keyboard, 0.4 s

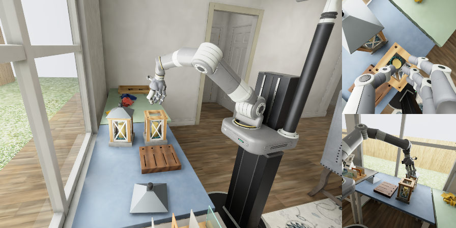R -97 352 1133, -18 95 24, 62 -8 78, 15, tips 0 -21 176, 30 32 178, 0 18 179, -30 32 178. Base. Camera 665, 2 36 93, 100 -6 0

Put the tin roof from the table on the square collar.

> d1 f7 s2 x1
